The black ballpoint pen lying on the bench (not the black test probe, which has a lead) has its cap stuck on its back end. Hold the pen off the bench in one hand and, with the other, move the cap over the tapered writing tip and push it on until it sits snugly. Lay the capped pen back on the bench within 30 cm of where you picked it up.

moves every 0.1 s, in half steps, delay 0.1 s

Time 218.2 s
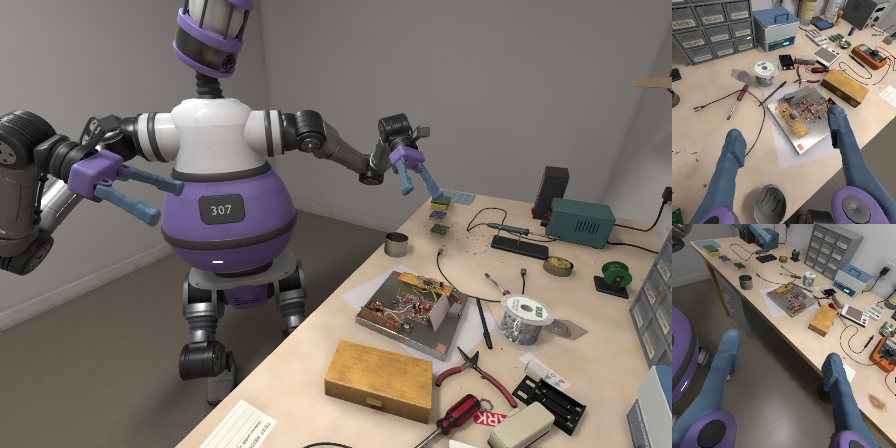C526 R428548373584552513510508401100e331577389 L553562419524560424419469450100e535576526

hold
R500494500 L500494500
R500482500e500482500 L500482500e500482500
R500466500e498466501 L500466500e498464501
R500454500e500456500 L500454500e502456499
R500448500e502452495 L500448500e506454495
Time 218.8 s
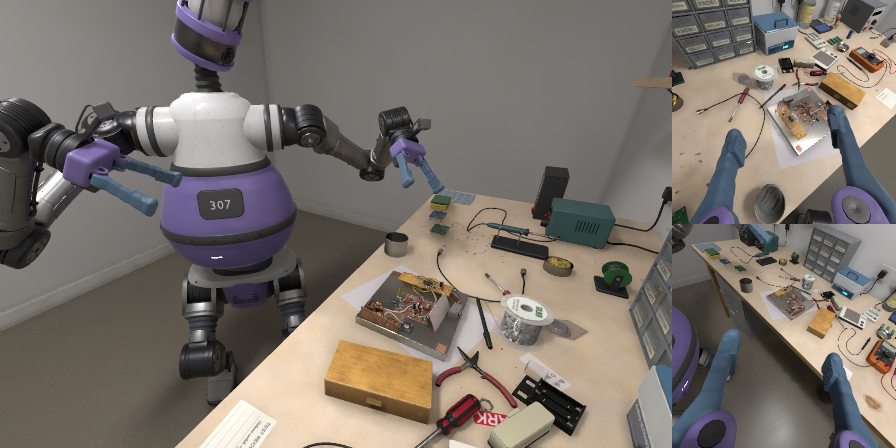C526 R428540373584552513510508401100e331571388 L553555419524560424419469450100e535569526

R500452500e501454497 L500452500e505456497
R500460500e500460500 L500460500e500460500
R500464500e499462503 L500464500e498462501
R500466500e499464503 L500466500e495462503
R500476500e496472506 L500476500e492468506
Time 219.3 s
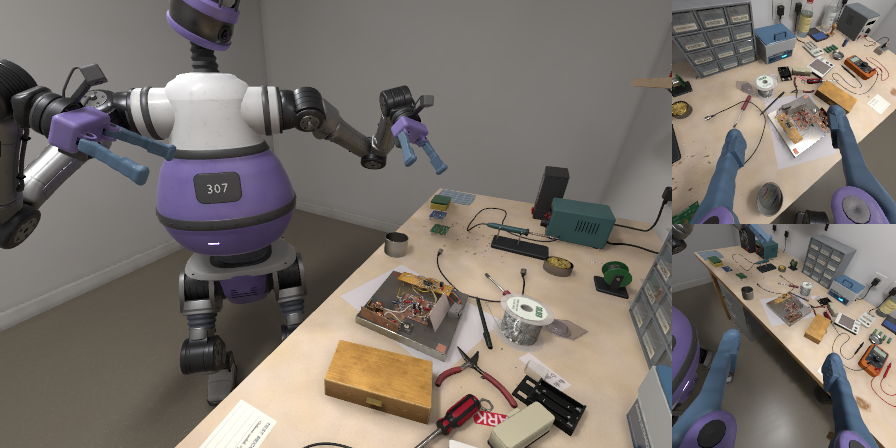C526 R428529373584552513510508401100e332559388 L553544419524560424420469449100e536558526

hold
hold
hold
hold
hold
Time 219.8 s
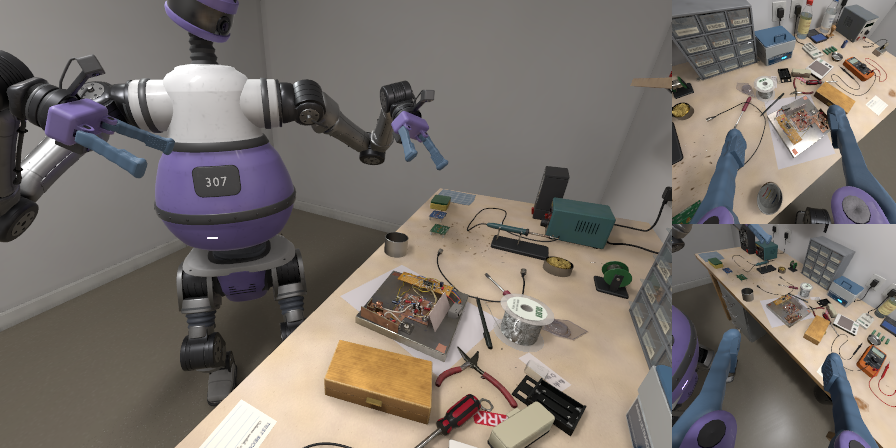C526 R428528373584552513510508401100e331557389 L553542419524560424419469450100e535556526

hold
Le497520484
Le492538470
Le491542464
Le491540464
L500500500500500500460e492536461
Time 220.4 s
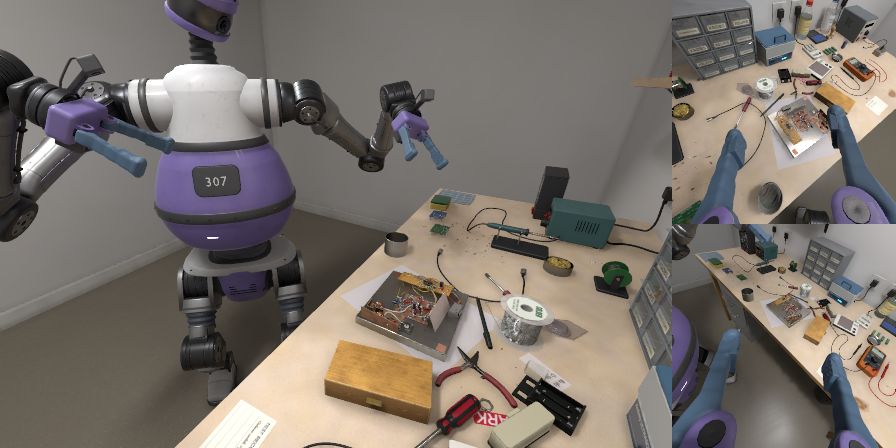C526 R428528373584552513510508401100e331557389 L553542419524560424419469450100e533565519

L517500480498494519460e512516456
L538500455494484543460e538490450
L556502432494472565460e558470440
L566502421494462583462
L566502421496452591500
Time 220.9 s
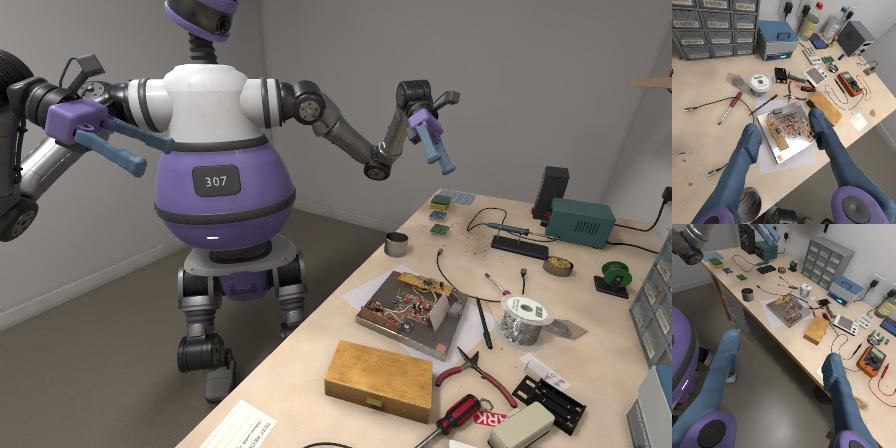C526 R428528373584552513510508401100e331557389 L564543406510565425453436439044e544561504

L560504428501446593500
L553506436505444591500
L546508444506440589500
L538512455508436585500
L532514462510434584500
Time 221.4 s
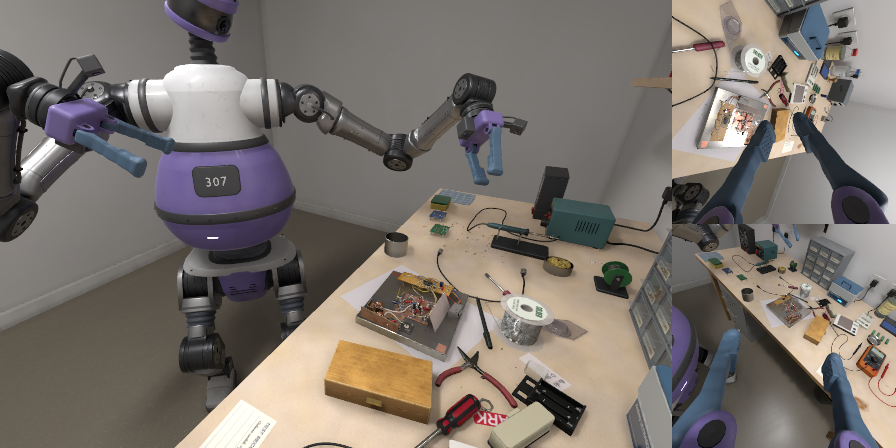C526 R428528373584552513510508401100e331557389 L577545390492569428540436434024e554550490

L527518469512434583500
L523520473516432581500
L518524478517430579500
L515526481516430577500
L511530486517430576500
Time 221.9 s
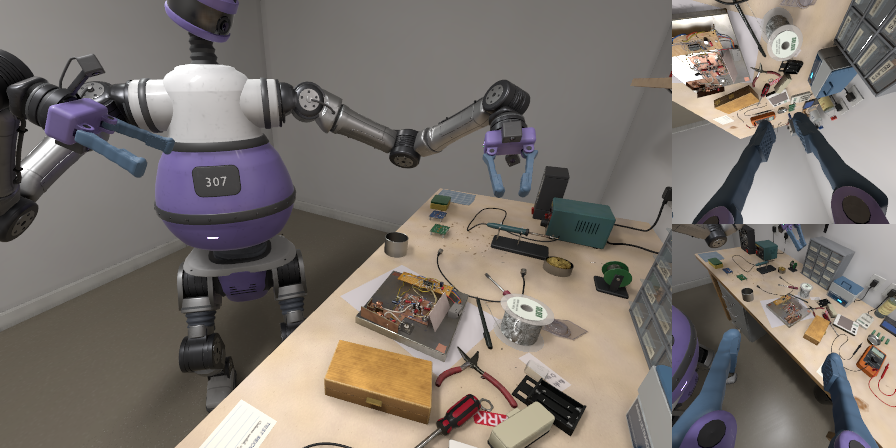C526 R428528373584552513510508401100e331557388 L584550382484569430598501479024e555548482

L509532491519430575500
L507536492518430573500
L505540493518428573500
L504542496520428573500
L503544496519430571500
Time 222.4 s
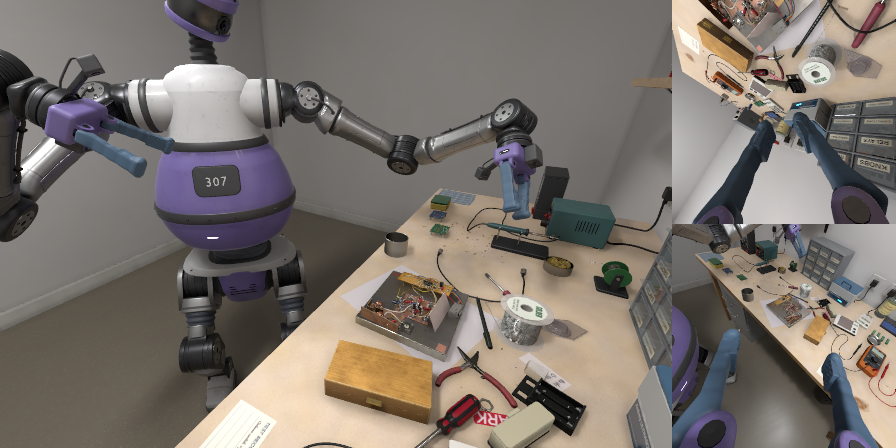C526 R428528373584552513510508401100e331557388 L586560380481569430565562544024e553553478

L501546497518432569500
L502548499518432569500
L502550499519434566500
L500550500518436563500
L500550500517440561500
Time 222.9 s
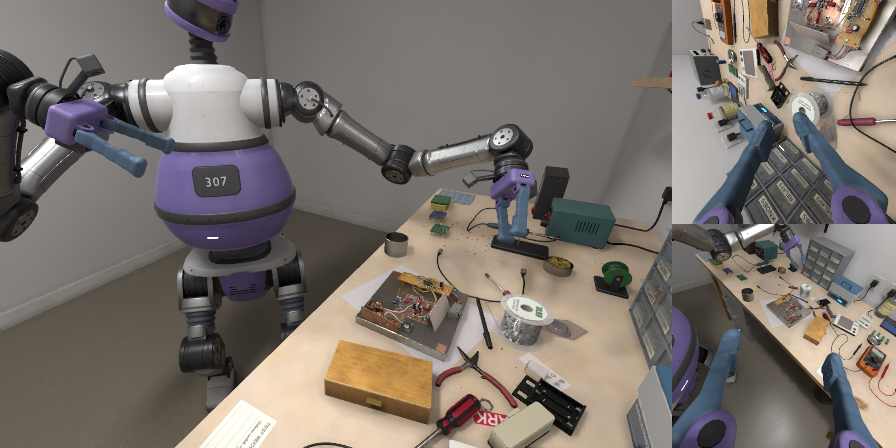C526 R428528373584552513510508401100e331557388 L586573379481570431480566572024e548560477

L500550500517444556500
L500548500514448551500
L500548500514452547500
L500548500512456543500
L500544500511460539500
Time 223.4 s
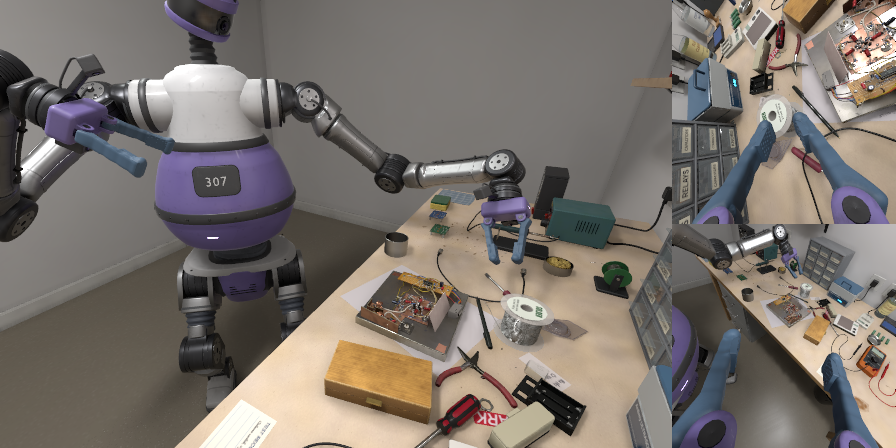C526 R428528373584552513510508401100e331557388 L586587379481570431421531553024e544566475

L500542500510466533500
L500536500507470528500
L500532500506476521500
L500526500506484517500
L500518500503492510500
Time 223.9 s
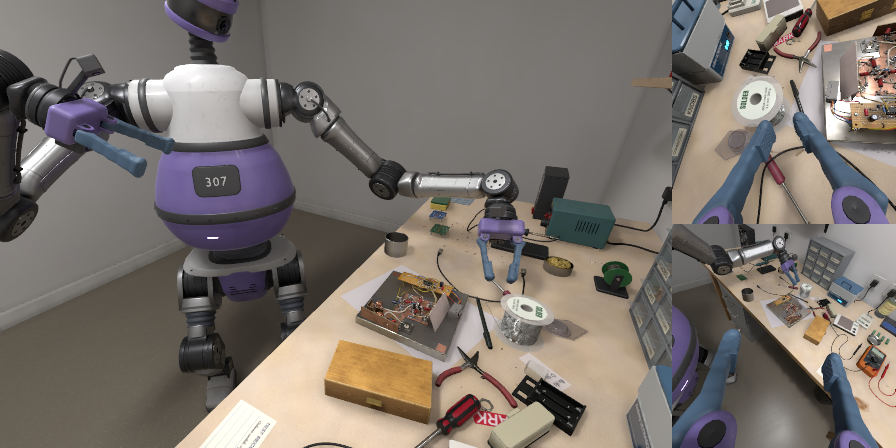C526 R428528373584552513510508401100e331557388 L586597380481569431404503529024e540570474

L500512500
L500508500
hold
hold
hold
